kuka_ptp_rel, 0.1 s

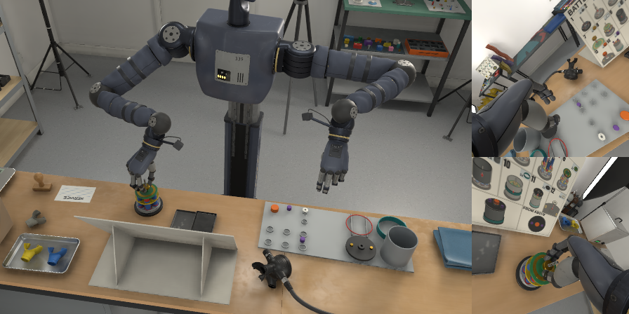R joints 48 45 -66 121 24 -97 87, 492 -189 103, 0 1 -100, 92 -40 0, 17, tips 14 29 124, 24 61 126, 6 62 126, -10 41 58, -21 39 53. L joints 88 93 -88 128 67 -60 41, 441 380 234, 0 0 -100, -100 0 0, 31, tips 15 -24 125, 24 -70 126, 6 -70 125, -10 -40 66, -21 -39 59. Torso joints 829. Base. Camera 1375 335 1112, -73 -18 -66, -26 96 3

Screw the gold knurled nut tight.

R: PTP_REL {A1 0.10, A2 2.12, A3 -0.25, A4 0.77, A5 0.93, A6 4.76, A7 -4.52}
R: GRIP(19.1)
R: SET_thumb({thumb_x -0.1, thumb_y -2.7, thumb_z 0.5})
R: SET_index({index_x 0.1, index_y 2.1, index_z 0.6})
R: SET_middle({middle_x -0.2, middle_y 2.7, middle_z 0.6})
L: GRIP(30.4)
